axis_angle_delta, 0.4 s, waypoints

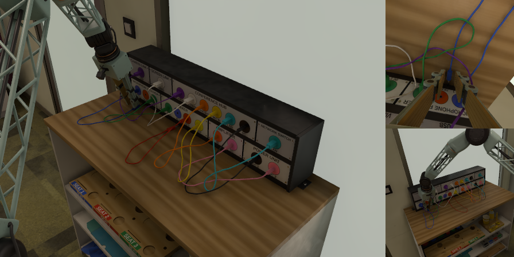R 616 -750 51, 3 -34 -94, 100 10 -1, 27. Base. Camera -547 -3 817, 60 -57 -56, -69 -73 0

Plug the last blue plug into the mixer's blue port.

position: -0.1 -0.8 -2.4; rotation: -0.24 -0.96 -0.14 0.2
base: 0.0 0.0 0.0
